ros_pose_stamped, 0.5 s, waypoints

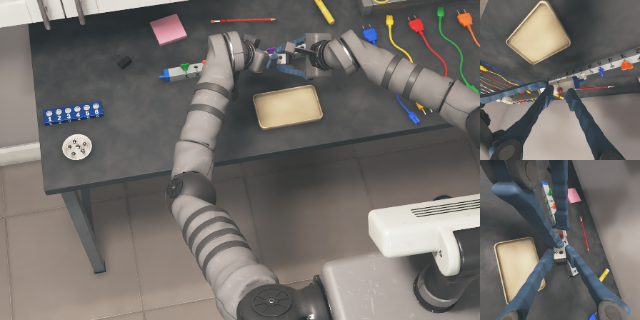R 763 21 124, 54 40 -74, 83 -16 53, 24. L 770 68 136, 41 -47 -78, 69 72 -6, 28. Camera -281 392 1720, 44 -12 -89, -22 -98 2
right_pose: {position: {x: 0.7634, y: 0.0211, z: 0.1239}, orientation: {x: 0.671, y: 0.647, z: 0.358, w: 0.048}}
right_gripper: {position: 0.0236}
left_pose: {position: {x: 0.7704, y: 0.0683, z: 0.1359}, orientation: {x: 0.343, y: 0.880, z: -0.150, w: 0.294}}
left_gripper: {position: 0.0280}

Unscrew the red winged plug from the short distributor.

right_pose: {position: {x: 0.7635, y: 0.0214, z: 0.1249}, orientation: {x: 0.671, y: 0.647, z: 0.358, w: 0.048}}
right_gripper: {position: 0.0000}
left_pose: {position: {x: 0.7692, y: 0.0699, z: 0.1369}, orientation: {x: 0.614, y: 0.717, z: -0.045, w: 0.326}}
